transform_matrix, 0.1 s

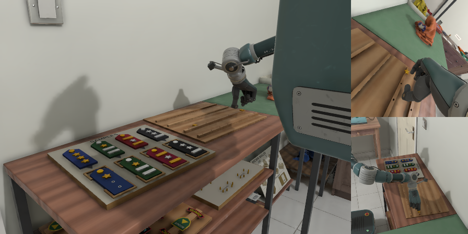R 538 -485 886, 0 1 -100, 5 -100 -1, 20, tips 17 22 107, 17 71 108, 6 44 74, -10 40 66, -22 39 60. Base. Camera -37 399 1175, 70 -65 -30, -68 -73 -1
matrix: 0.999 0.053 -0.003 0.538 0.054 -0.998 0.013 -0.485 -0.003 -0.013 -1.000 0.886; gripper: 0.020; thumb: 0.017 0.022 0.107; index: 0.017 0.071 0.108; middle: 0.006 0.044 0.074; ring: -0.010 0.040 0.066; little: -0.022 0.039 0.060
base: 0.000 0.000 0.000

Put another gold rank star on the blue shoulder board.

matrix: 0.999 0.053 -0.002 0.542 0.053 -0.999 0.006 -0.514 -0.001 -0.006 -1.000 0.879; middle: 0.006 0.044 0.073; little: -0.021 0.039 0.060
